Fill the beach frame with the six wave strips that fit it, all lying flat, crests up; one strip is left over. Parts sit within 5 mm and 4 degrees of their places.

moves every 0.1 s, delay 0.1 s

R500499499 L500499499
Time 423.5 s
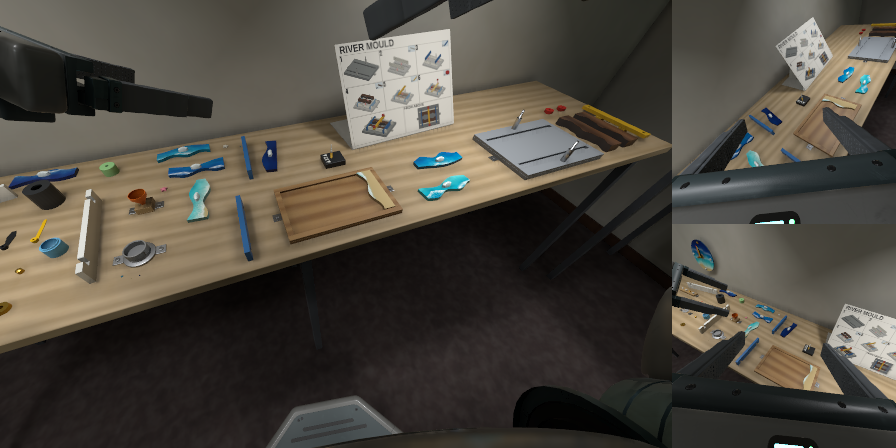C549 R523515336441550563574502567128e631523321 L444538346533550580589511456128e354554286

R500498499 L500498499
R500494499e500496501 L500494499e500496500
R500487498e500489501 L500487498e500489500
R500480498e500482501 L500480498e500482500
R500474498e500477501 L500474498e500476500
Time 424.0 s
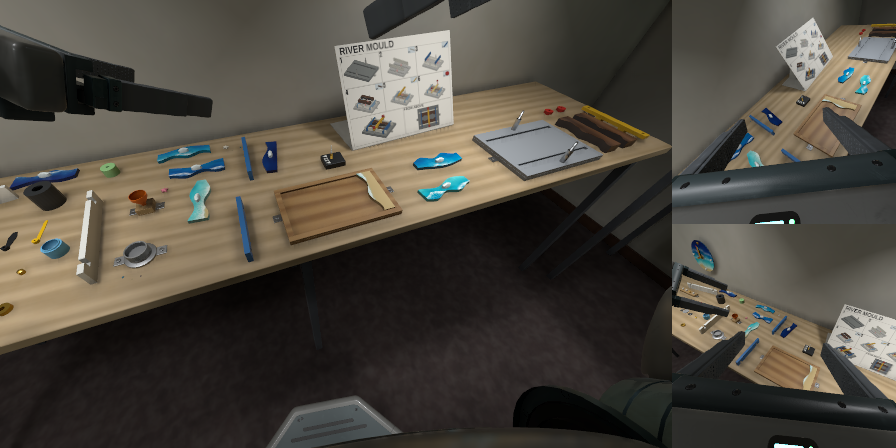C549 R523515336441550563574502567128e631523321 L444538346533550580589511456128e354554286

R500468498e499473501 L500468499e501472502
R500468499e498472501 L500467499e501471502
R500468499e498473501 L501468499e501472502
R500473499e499476501 L501473499e501476501
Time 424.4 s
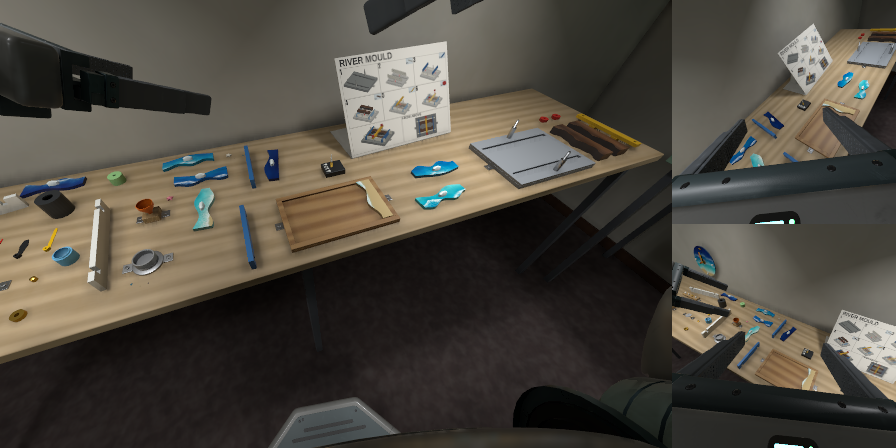C549 R523514336441550563574502567128e630522321 L444537346533550580589511456128e354553287

R500474498e500477501 L501474499e501477501
R500475498e500477501 L500475499e500478500
R500474499e500476501 L500474498e500476500
R500473499e500475501 L500473498e500475500
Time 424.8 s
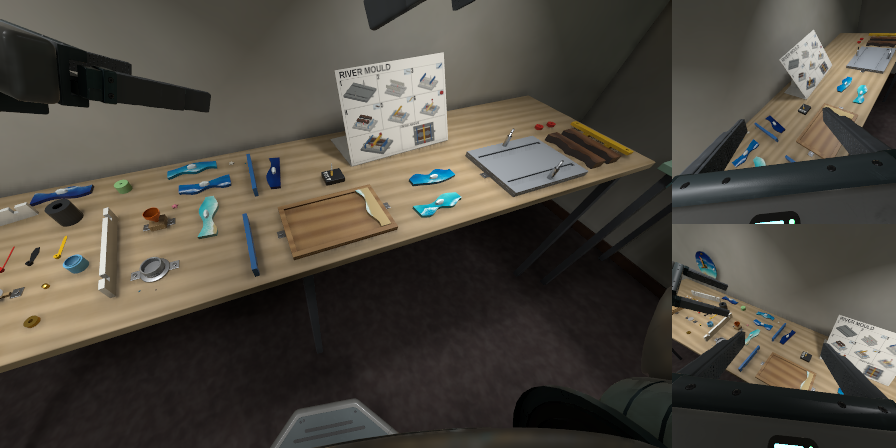C549 R523513336441550563574502567128e630522321 L444537346533550580589511456128e354552287

R500472499e500474500 L500472498e500474500
R501473498e500476500 L500473499e500475500
R501475498e500478501 L500475499e500477500
R500475498e500477501 L500475499e500477500
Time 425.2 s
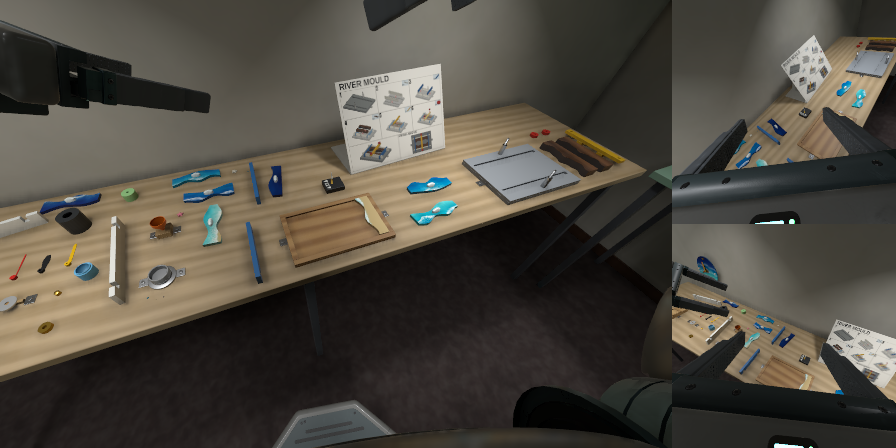C549 R523513336441550563574502567128e630522321 L444537346533550580589511456128e354552287

R500474499e500476501 L500473499e500476500
R500473499e500475501 L501473499e500475500
R500472499e500474501 L501472498e500474500
R500471498e500474501 L501472498e500474500
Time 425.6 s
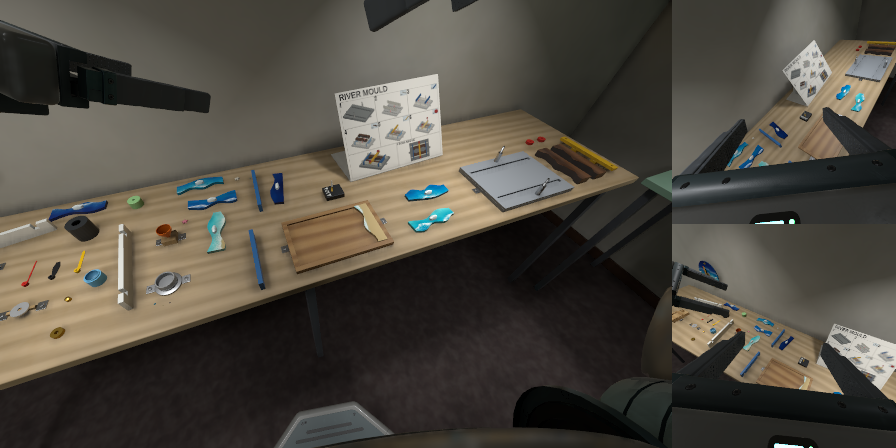C549 R523513336441550563574502567128e630522321 L444537346533550580589511456128e354552287

R500473498e500475500 L500473498e500476500
R500478498e501479500 L500477499e500479499
R500484499e502484500 L500483499e499484498
hold
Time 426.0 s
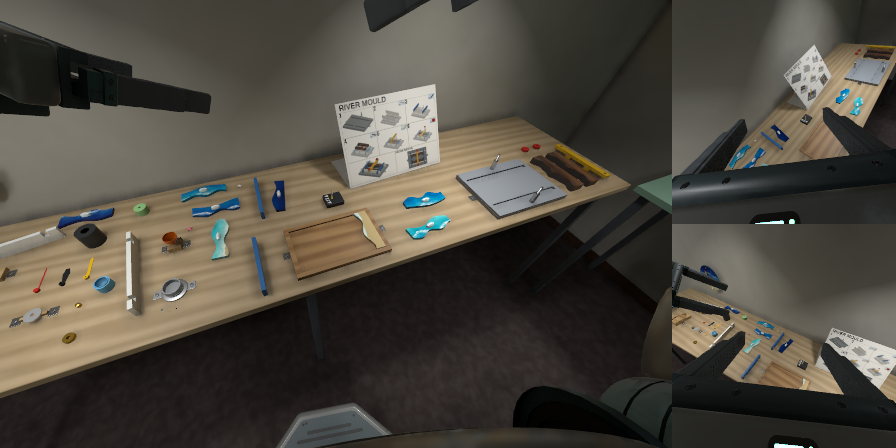C549 R523513336441550563574502567128e630522321 L444537346533550580589511456128e354552287

hold
hold
hold
R500498498 B501500501
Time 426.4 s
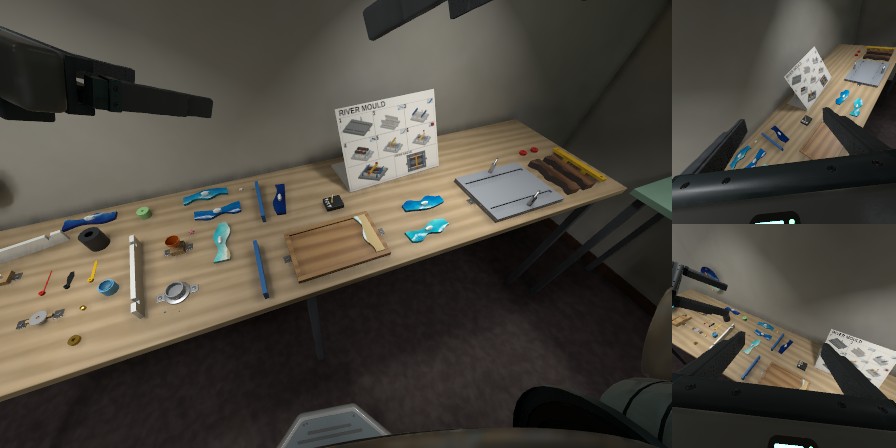C549 R523515336441550563574502567128e631523321 L445538346533550580589511456128e353553286

B507502505
B518505514
B530508523
B539510531
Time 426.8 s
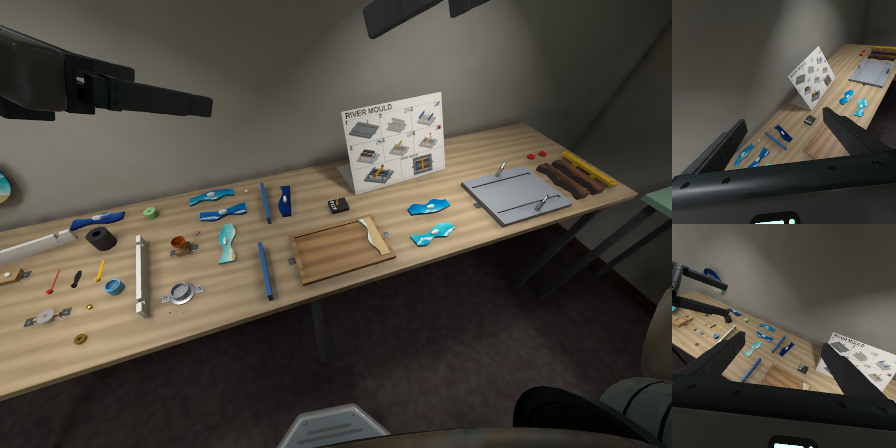C548 R523514337441549564574502567128e631523320 L444538347533549580589511456128e353554288

B545512536
B547513537
B545512535
B538510530
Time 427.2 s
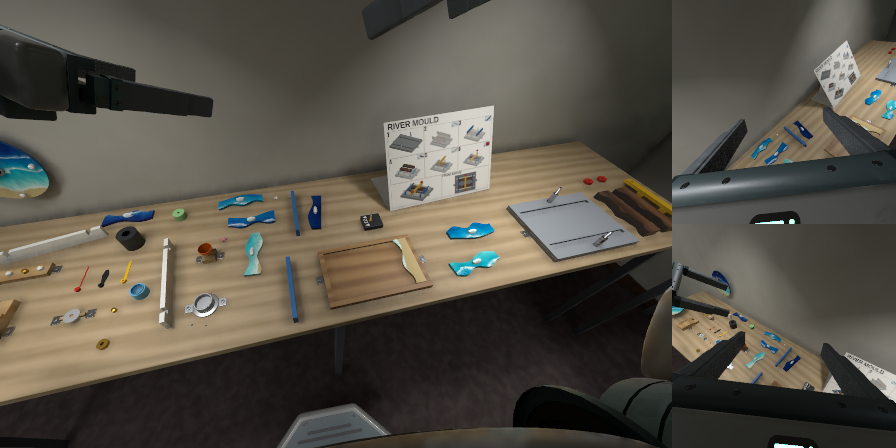C549 R523515337441550563574503567128e633523316 L444539346533550580589510456128e356553285

B528508523
B516505514
hold
hold
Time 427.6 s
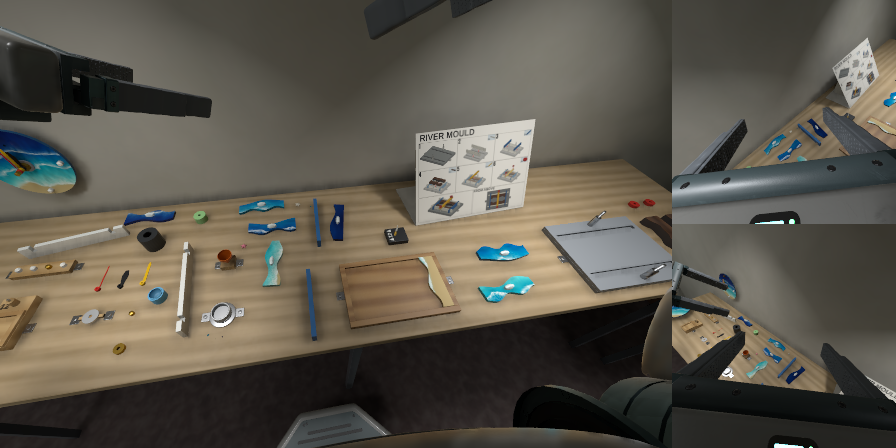C549 R523515335441550563574502567128e632522318 L445538345533550580589510456128e355553284

hold
hold
hold
hold
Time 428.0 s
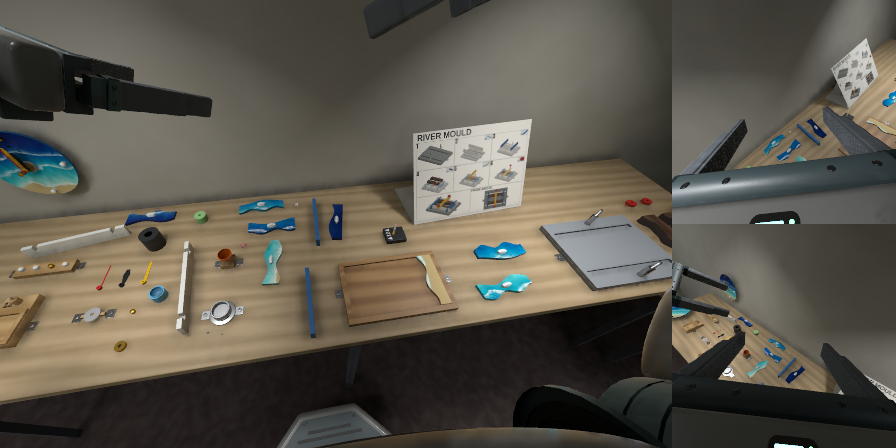C549 R523514336441549563574502567128e630523321 L444538346533550580589511456128e353553287

hold
hold
hold
hold
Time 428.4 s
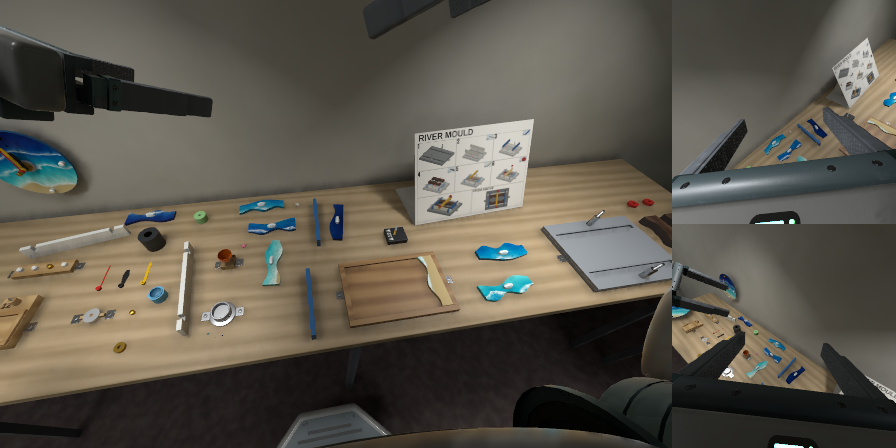C549 R523515336441550563574502567128e631523320 L445538346533550580589511456128e354553286

hold
hold
hold
R499505501500499500500 L499506504499499500500
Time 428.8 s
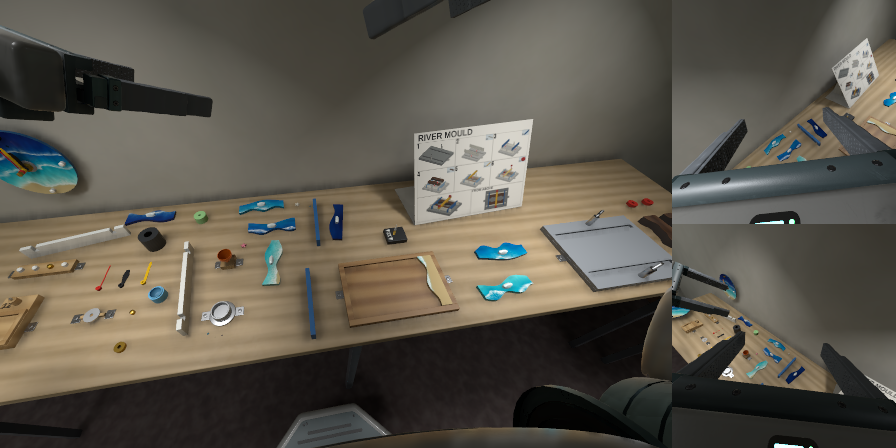C549 R523515336441550563574502567128e631523321 L444538346533550580589511456128e354553286

R499514504499497499495 L498515510498498500493
R497529512498495498500 L497532517496495501500
R496542519497493496490 L498548523494493501490
R494557525496490495500 L500564524492490502500
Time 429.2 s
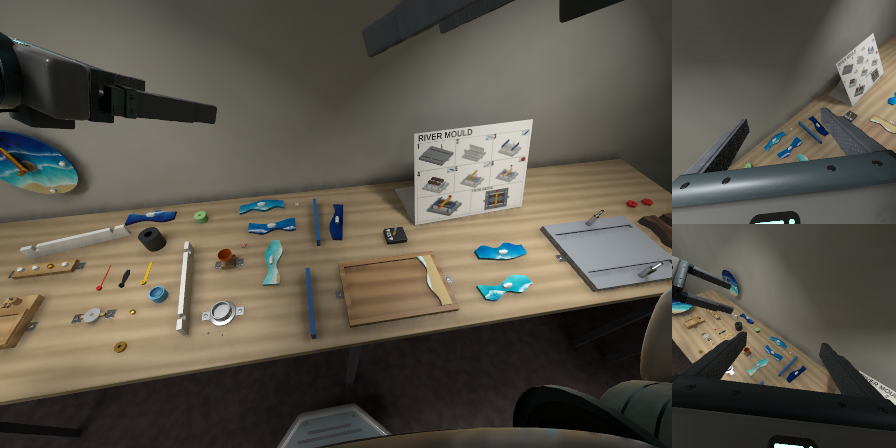C549 R522521339439552560571502570118e632527321 L444545350530552580591510459114e354556287

R493566529495488494494 L502575522491489502493
R493572530495488494500e512555496 L504581516490488501500
R493574530495487494495e509551495 L506583509489488501492e518542510
R493574530496487493500e505547495 L506583501489487501500e518543508
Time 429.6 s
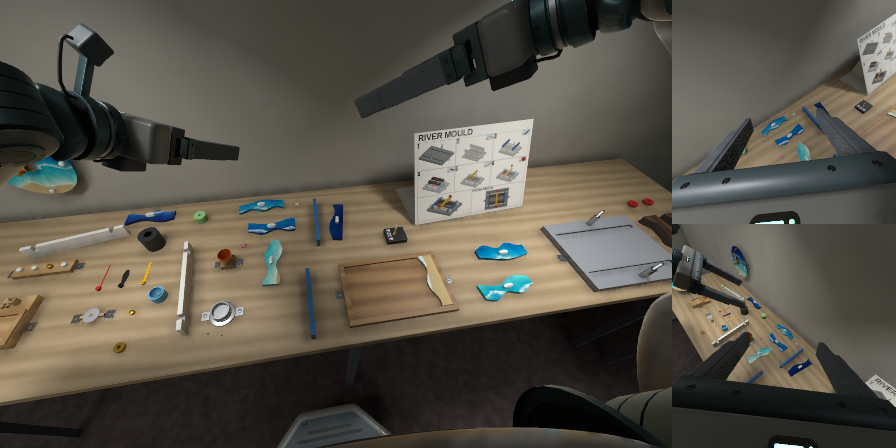C549 R520543349436559549561502579107e635543321 L444570357520561576595507470099e358568290

R493574531496487493495e501544498 L507583495488487500493e518543505
R493575532497488493500e496541500 L506584488488488500500
R492575532497488493494e492538503 L506584483488488500493
R492575532497488492500 L505584481488488499500
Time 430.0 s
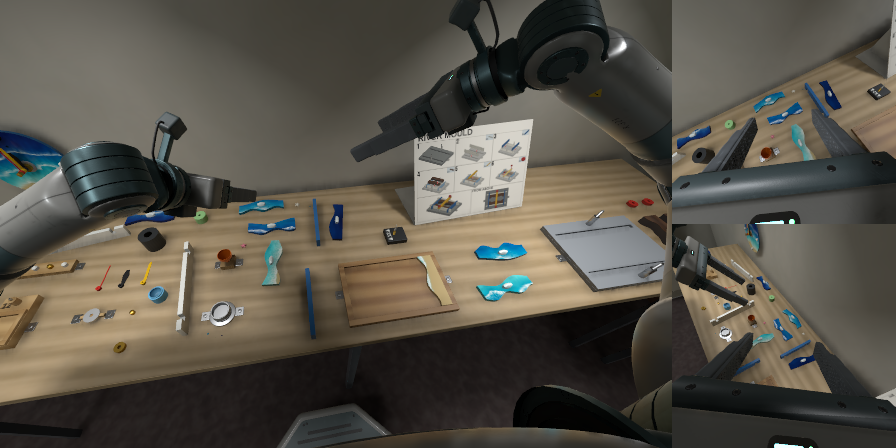C549 R517568360434566536549501587096e636558320 L446598356509571569598504483085e364583292

R493575532497487492495 L504583482488488499493
R494575532497487492500 L505582489488488498500
R494574532498487492495 L506580497488489499497
R494574533498488492500 L509573504489491499500
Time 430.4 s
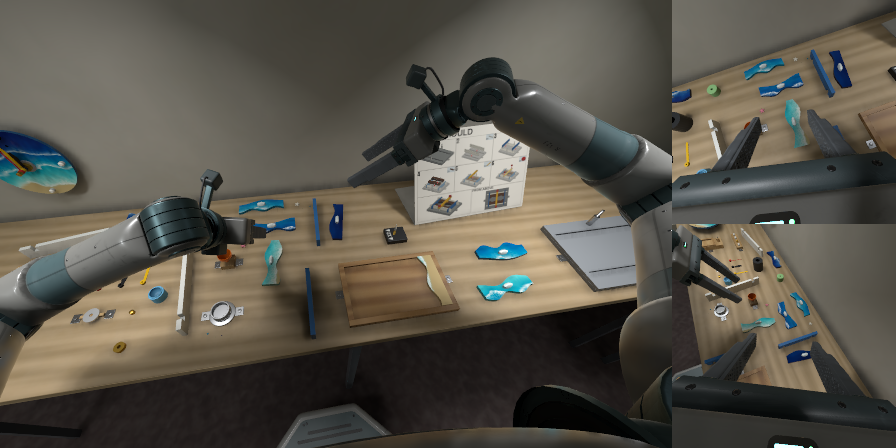C549 R515593371436573523535502594086e632570322 L448626352501580559600501496075e370599289

R494574533499488491495 L511563508491493499500e520527498
R494574533499488491500 L510546509494495499500e517518500
R494574533499487491496 L508531508497496499500e513512502
R493572534500488491500 L505516505
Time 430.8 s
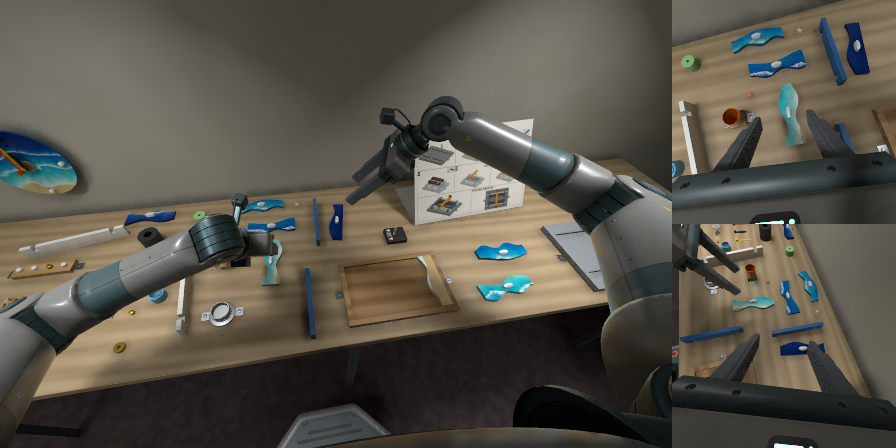C549 R513619383441580512521501598077e623580326 L451647354497586551600501505075e377609287

R493568537500489492500
R493560538501491493500
R493550537501492494500 L500499499
R494535530501495495500
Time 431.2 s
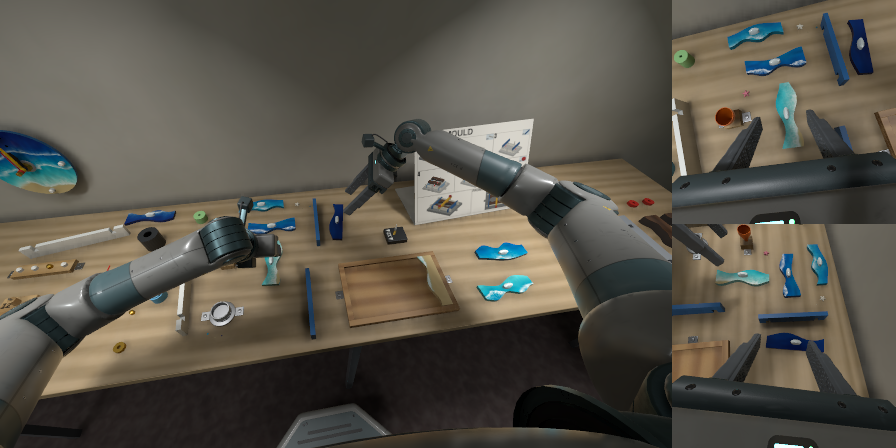C549 R511642395447585503508501600077e609587332 L453650355497586550600500506075e379611288

R496521523501497497497
R498509513501499498497
R499503506
hold
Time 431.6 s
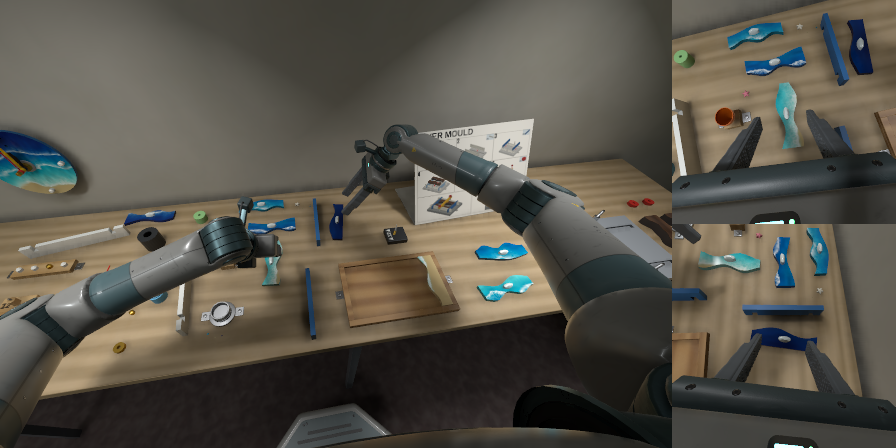C549 R510649402450586501503501600074e599589336 L453650355497586551600500506075e379611288

hold
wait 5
R500498498 L500498498
hold
R500498498
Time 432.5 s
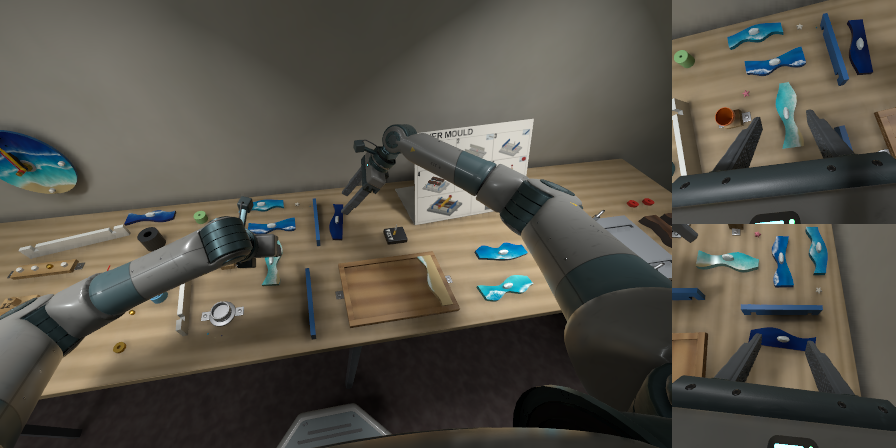C549 R509649403450587502504500600074e599589336 L453649355497586551600500506075e379611288

hold
hold
R498503499500500500497 L500503501500500500494
R495508499500500500488 L500508505500500500478
R490517499 L500517510
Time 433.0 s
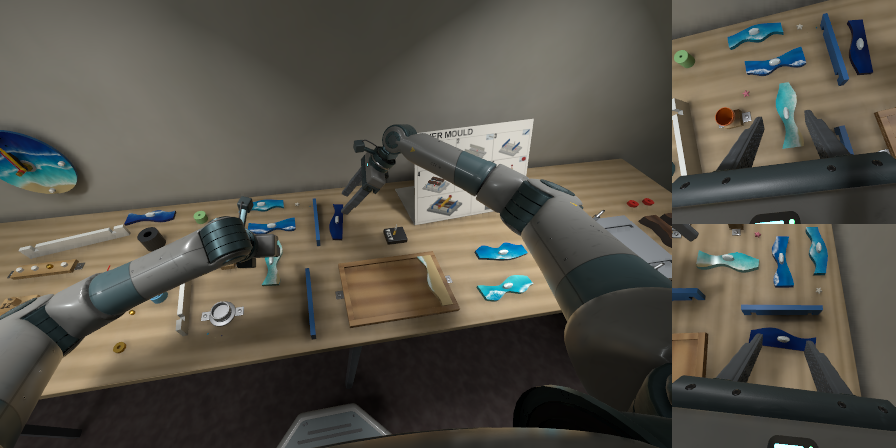C549 R509650403450587502504500600062e599589336 L453650355497586550600500506055e379611288

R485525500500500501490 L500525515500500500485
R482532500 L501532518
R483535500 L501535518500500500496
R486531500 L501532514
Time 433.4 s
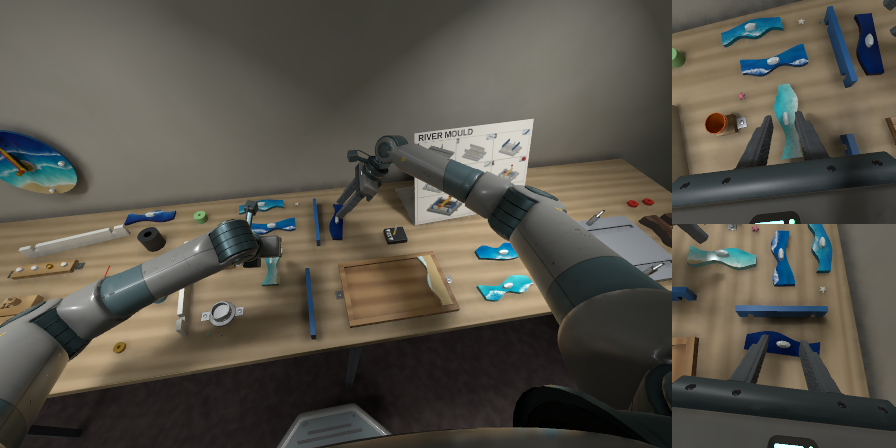C549 R505659403449586501504501600052e594593337 L453659361497587550600500506034e381613287

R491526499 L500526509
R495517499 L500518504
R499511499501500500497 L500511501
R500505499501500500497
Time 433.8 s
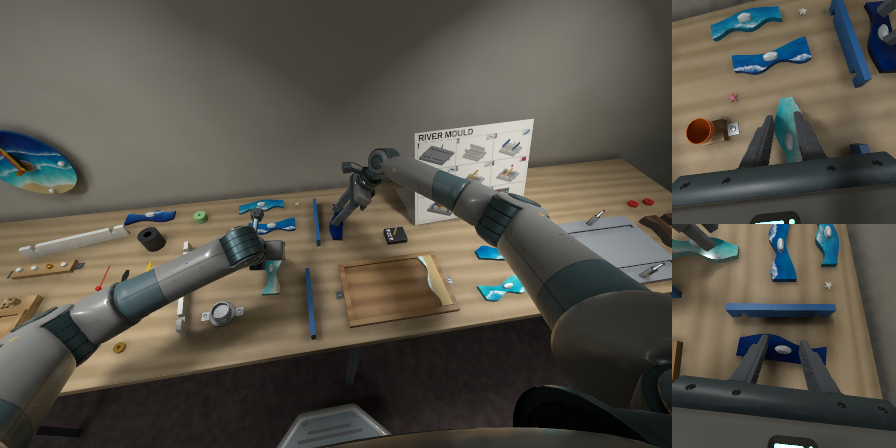C549 R502667403449586501504500600052e589597336 L453667364497587550600500506034e383616286

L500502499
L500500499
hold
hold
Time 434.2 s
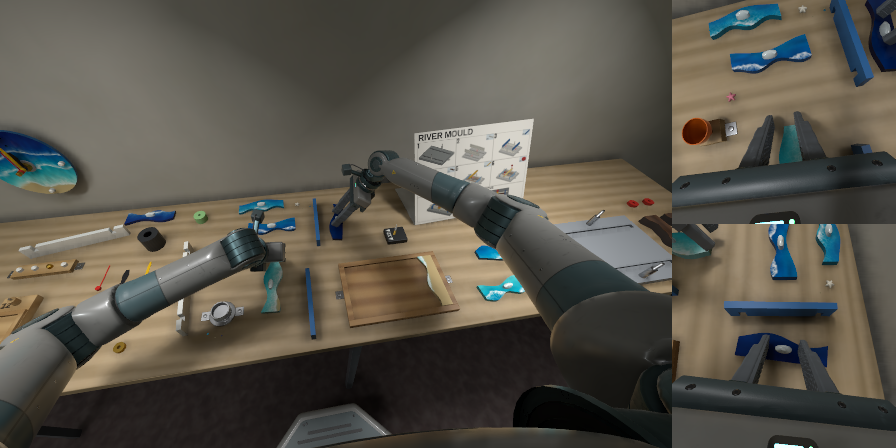C549 R502668403449586502504500600049e589598336 L453668364497586550600500506034e383617285

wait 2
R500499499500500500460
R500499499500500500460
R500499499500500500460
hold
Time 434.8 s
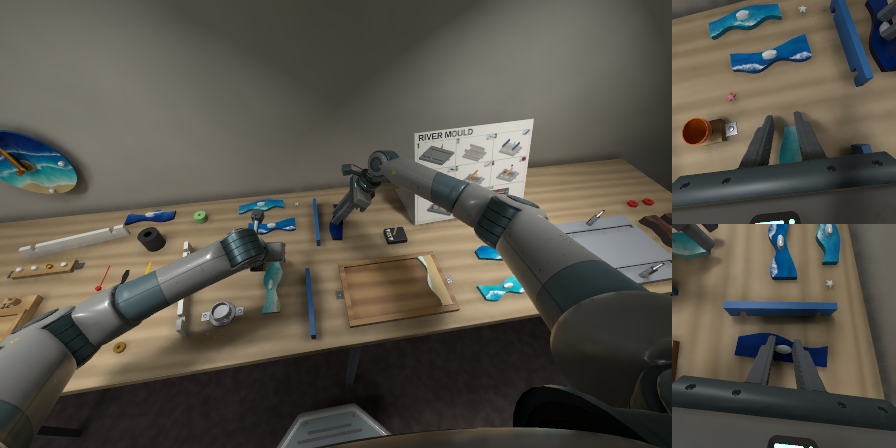C549 R502668404449586502504500600028e589598336 L453668364497586550600500506034e383617285

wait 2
R500493499 L500496499
R500487498 L500491499500500500505
R500474498 L501481497
R502464497 L501471493500500500516
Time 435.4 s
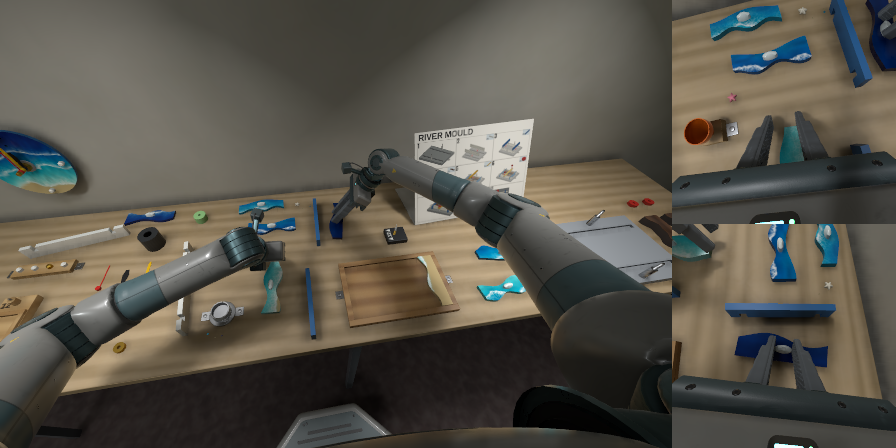C549 R501666403449586502504500600028e589597336 L453667364497586550600500506039e383617285

R508452495499502500500 L502458487
R515445491499504500500 L502449481499499500516e495482513
R527446484499509500500 L503448472e495483512
R538452479500516500500 L504454464499499500506e493480512
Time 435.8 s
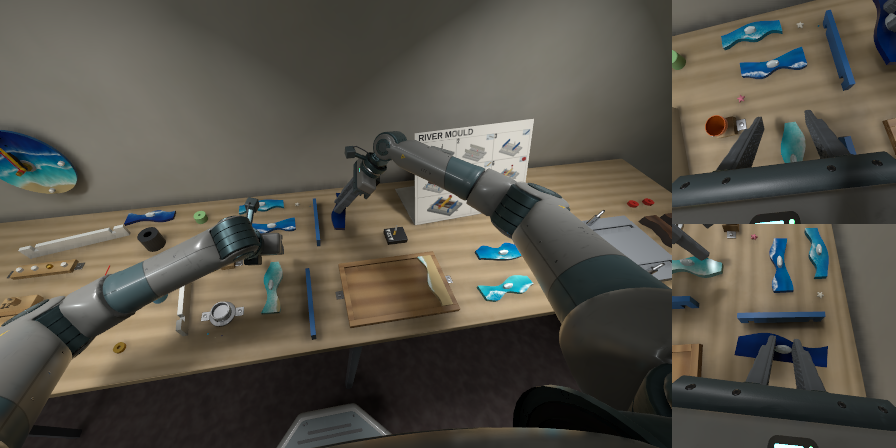C549 R505651402450586503507500600028e595592337 L454653360497587550600500506069e382613288

R548465474500526500500 L506473455e490479509
R554475470500535501500 L506492450499499500500e488479506
R559486469499543501500e562498458 L506510451e490487501
R561492469499548501500e555502457 L504522456498499500500e494500494
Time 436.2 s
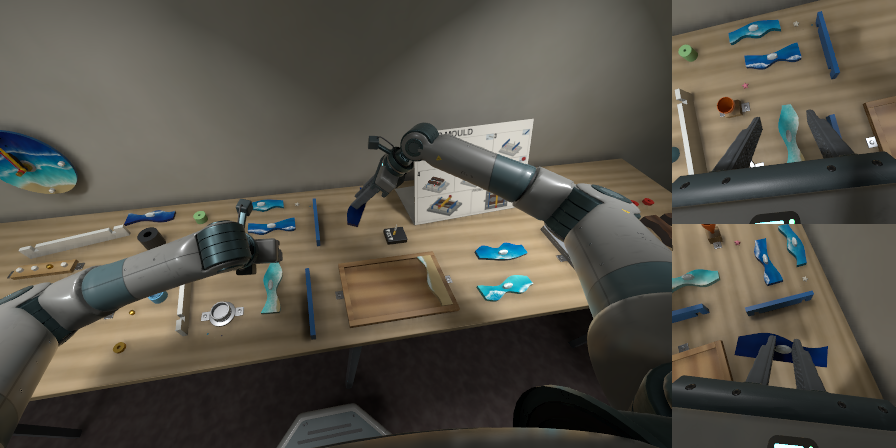C549 R520640394453586519537499593028e615586329 L455645346497587550600500507075e378606291

R563496469499551500500 L503523466e498508490
R564498468500553500500 L502520476e500510490
R566498467500554500500 L501511486
R568499465500555500500
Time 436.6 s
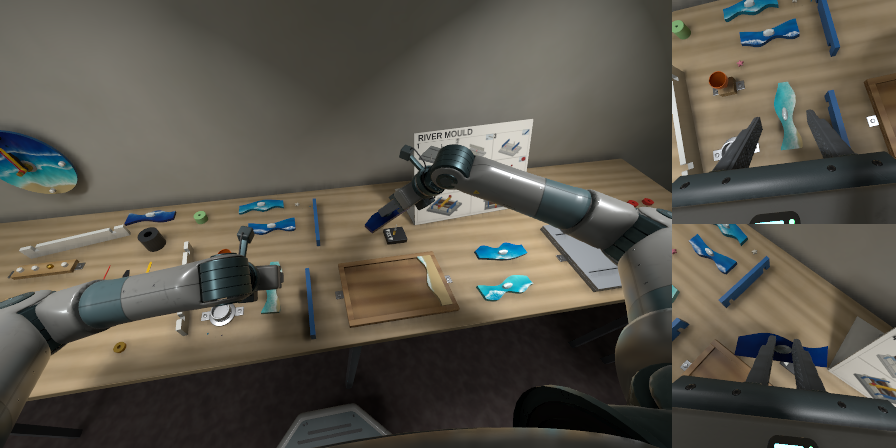C549 R542639384472586542583500556028e633586315 L456652335496587549600500508075e377608289

R569499465500555500500 L500502497
R570499463500556500500
R570499462500556499500
R570499461499556499500 L499499499
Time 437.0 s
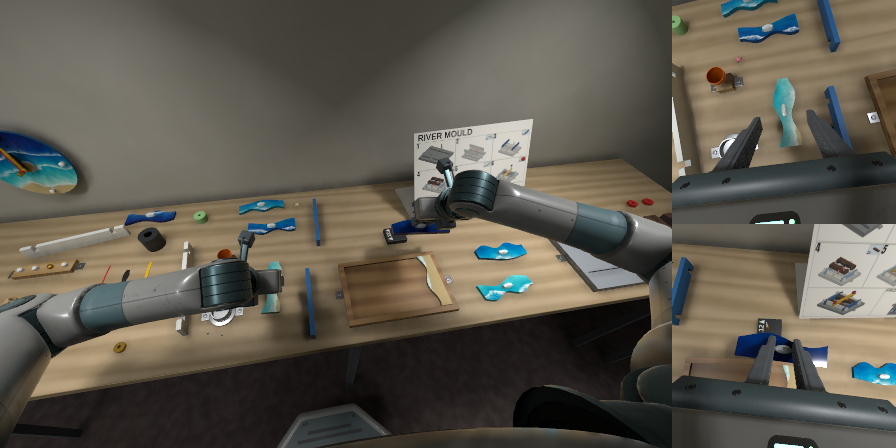C549 R565639372501586551600501497028e641587305 L456653335496588548600500508075e377609288

R569499459499556499500e506502490
R568499458499556499500e509491493
R568499456499556499500e512477495
R567499456499555498500e515470495
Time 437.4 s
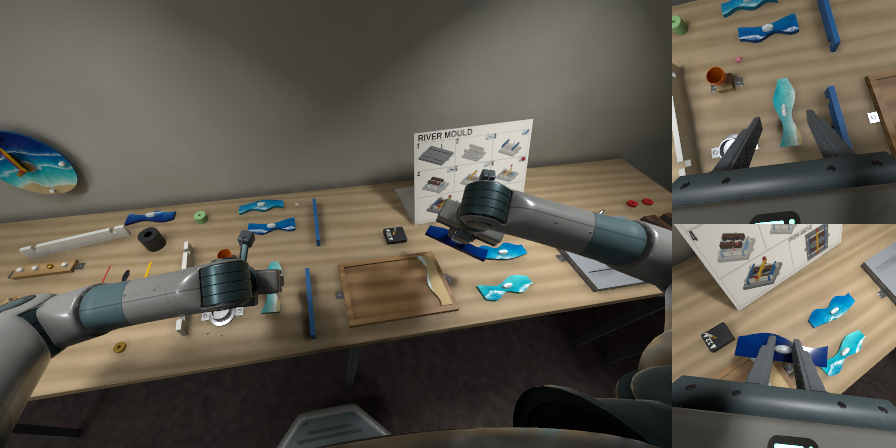C549 R588639359531586540578501438028e645587300 L456653335496588548600500508075e377608288

R561499458499551498500e516471492
R553499462499545499500e514477489
R540499470499535499500
R528499479499525500500
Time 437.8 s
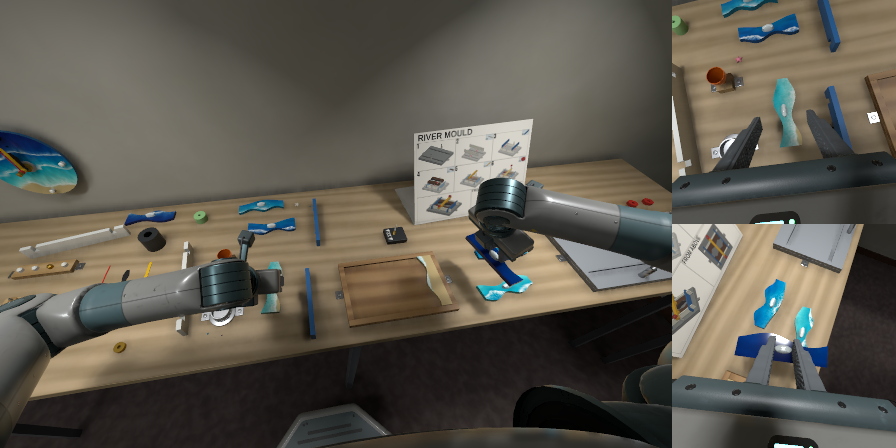C549 R608639346548586517533500406028e650577296 L456653335496588548600500508075e377608288

R515498488500514500500
R506498494500507500500
hold
hold
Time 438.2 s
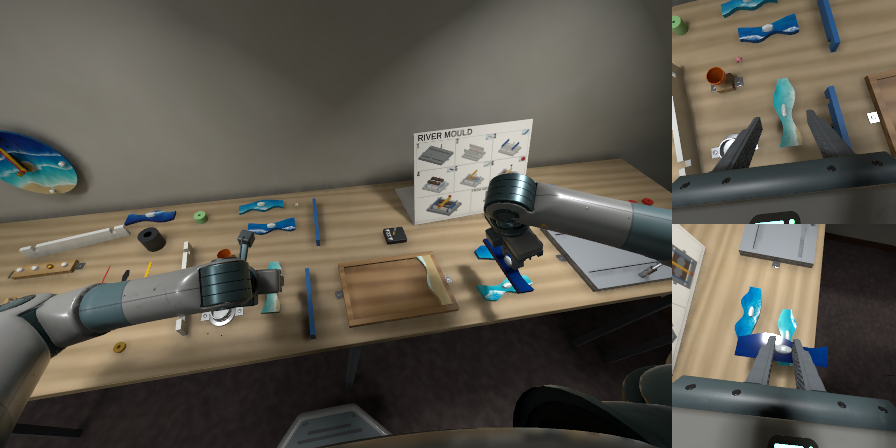C549 R613639342550586508516500401028e652575293 L456653335496588548600500508075e376608288

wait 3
R498499498
hold
hold
R499499499
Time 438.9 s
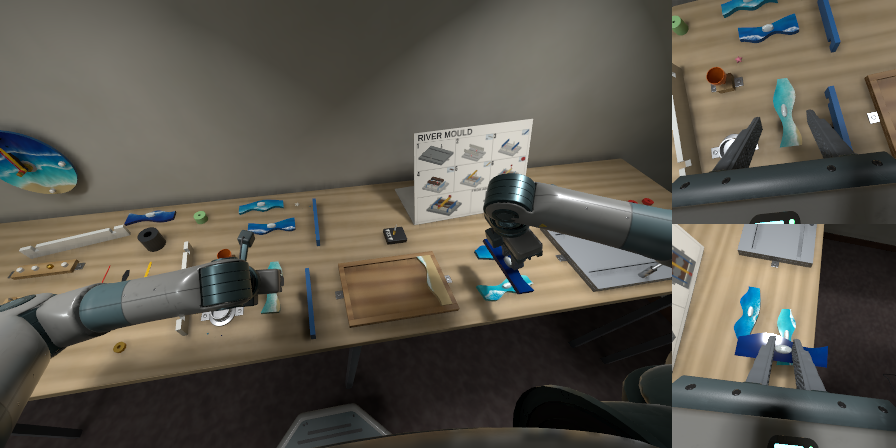C549 R613639342550586508516500401028e652575294 L456653335496588548600500508075e376608288

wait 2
L499503502500500500493
L499507505500500500477
L498514511
L498519515500500500486
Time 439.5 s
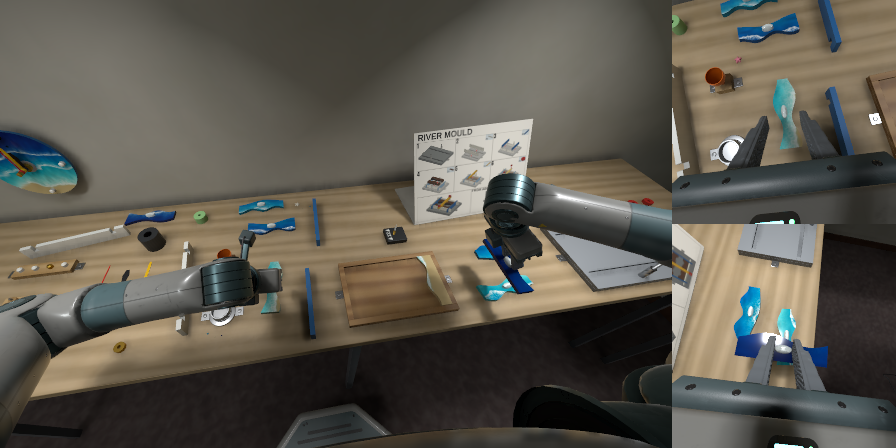C549 R613639342550586508516500401028e652575294 L456655336496588548600500508052e377609288

L497525518
L498528518501500500496
L498526514
L498522509
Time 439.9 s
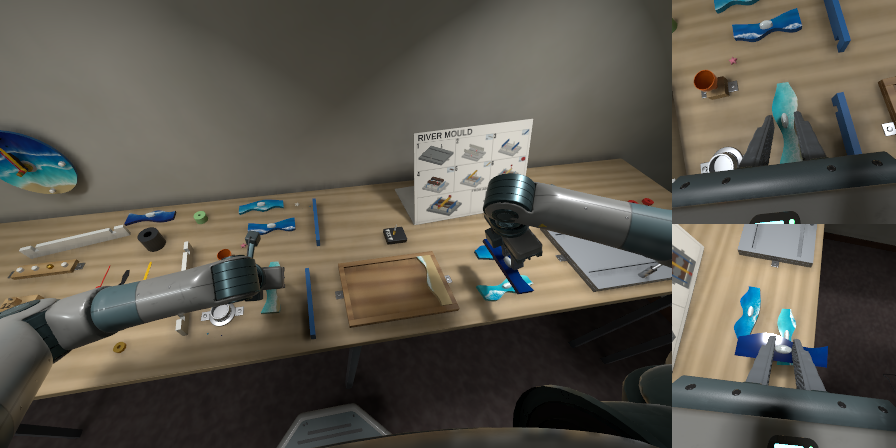C549 R613639342550586508516500401028e652575294 L456663342496588548600500508034e377610286

L499515504
L499509501
L499505499
hold
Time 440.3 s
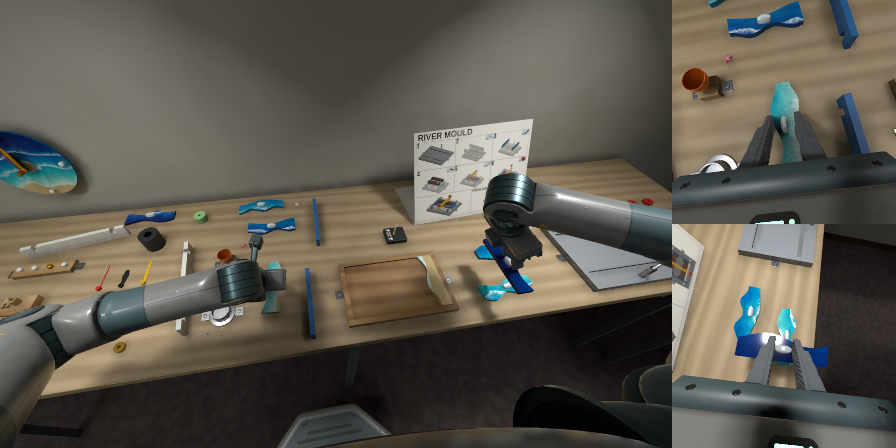C549 R613639342550586508516500401028e652575294 L455668344496587548600500508034e378613285

hold
hold
L500499499500500500466
hold
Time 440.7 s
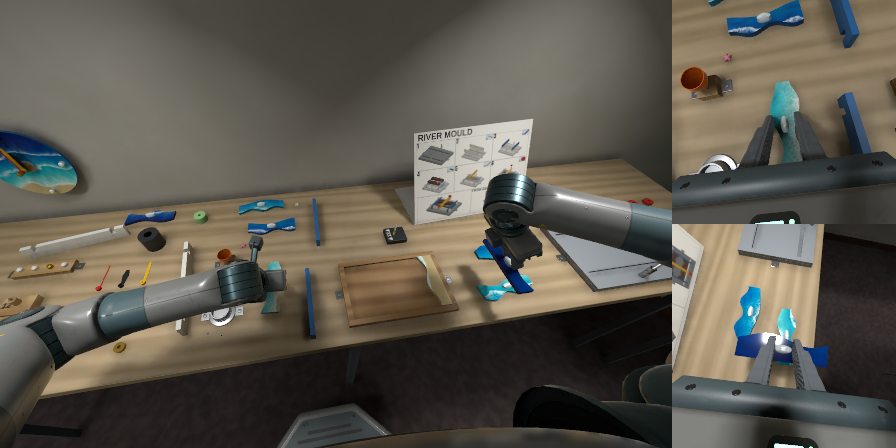C549 R613639342550586508516500401028e652575294 L455669344496587549600500508030e378613285

hold
hold
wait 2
L499494499
L499488499e498493505
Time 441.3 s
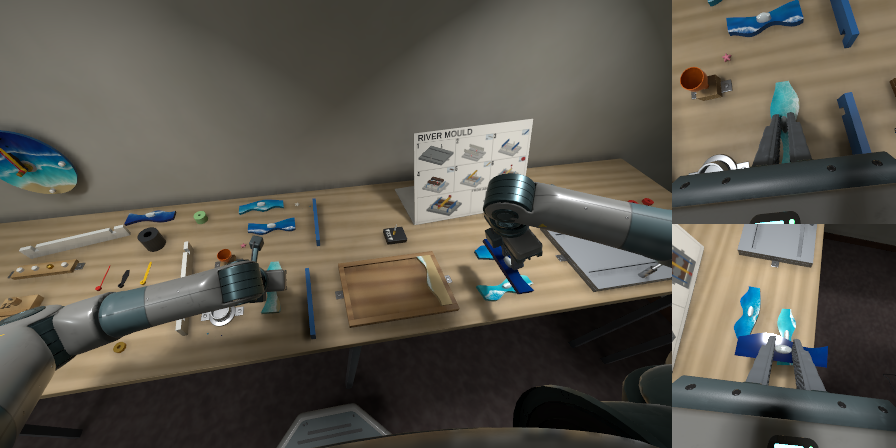C549 R613639342550586508516500401028e652575294 L456669344496587548600500508012e378613285

L499478499e497488509
L500469500
L503458503500501499500
L507450508
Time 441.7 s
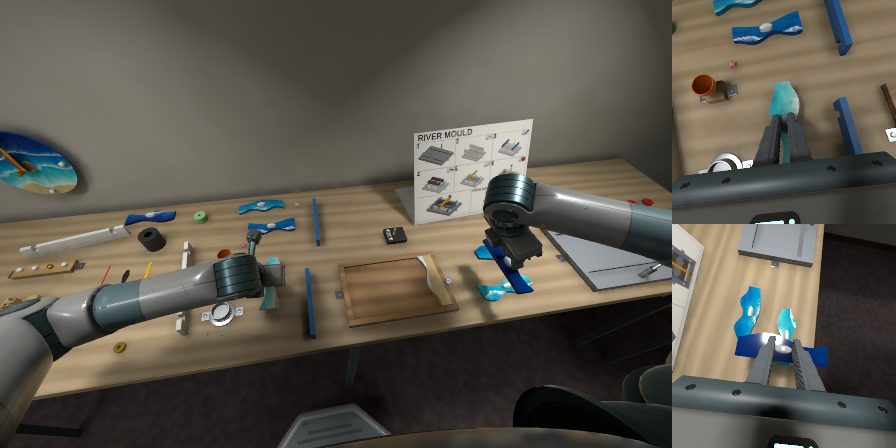C549 R613639342550586508516500401028e652575294 L456661344496587549600500508012e377610287

L514448517500504500500
L521452525500506500500
L530460535500511500500
L536470542500514500500
